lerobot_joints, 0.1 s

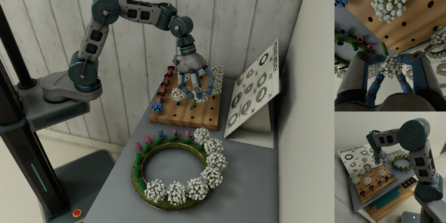R joints 50 -27 21 92 37 47 -18, 520 -438 162, 4 -45 -89, 80 -52 30, 48, tips 0 -32 157, 33 0 157, 0 35 157, -30 0 156. Torso joints 584. Base. Camera -19 -1117 796, 38 66 -65, 86 -51 -2
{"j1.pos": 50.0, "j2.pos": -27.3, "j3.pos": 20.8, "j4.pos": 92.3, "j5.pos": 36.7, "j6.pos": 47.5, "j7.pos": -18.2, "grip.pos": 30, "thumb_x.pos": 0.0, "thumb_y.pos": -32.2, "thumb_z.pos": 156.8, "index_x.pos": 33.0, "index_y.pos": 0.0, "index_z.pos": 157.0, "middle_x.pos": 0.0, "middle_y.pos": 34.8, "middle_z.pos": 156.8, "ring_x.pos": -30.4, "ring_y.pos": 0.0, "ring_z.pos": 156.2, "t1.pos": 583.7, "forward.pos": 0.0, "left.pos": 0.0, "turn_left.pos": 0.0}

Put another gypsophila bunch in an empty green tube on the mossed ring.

{"j1.pos": 52.5, "j2.pos": -20.9, "j3.pos": 26.8, "j4.pos": 81.9, "j5.pos": 36.2, "j6.pos": 56.0, "j7.pos": -32.6, "grip.pos": 20, "thumb_x.pos": 0.0, "thumb_y.pos": -18.1, "thumb_z.pos": 151.6, "index_x.pos": 10.8, "index_y.pos": 0.0, "index_z.pos": 147.6, "middle_x.pos": 0.0, "middle_y.pos": 12.7, "middle_z.pos": 147.7, "ring_x.pos": -10.2, "ring_y.pos": 0.0, "ring_z.pos": 147.2, "t1.pos": 583.7, "forward.pos": 0.0, "left.pos": 0.0, "turn_left.pos": 0.0}
